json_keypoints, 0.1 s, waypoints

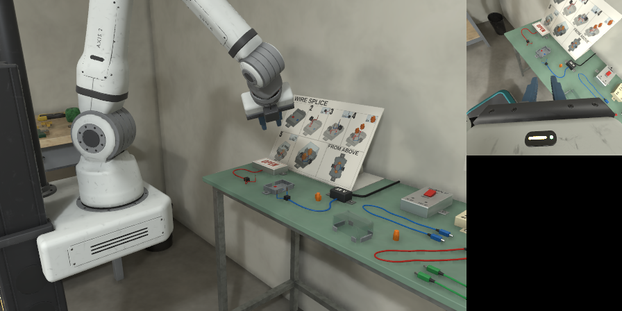R 423 -160 309, 54 48 -69, 79 -57 22, 26. Base. Camera -229 -873 534, 57 76 -31, 80 -60 -3
{"arm": {"points": [357.4, -217.3, 391.6, 404.2, -146.5, 303.6, 440.9, -173.0, 314.0]}, "base": [0.0, 0.0, 0.000]}

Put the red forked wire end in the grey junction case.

{"arm": {"points": [411.2, -163.5, 389.4, 420.9, -107.4, 281.2, 465.6, -115.1, 291.2]}}
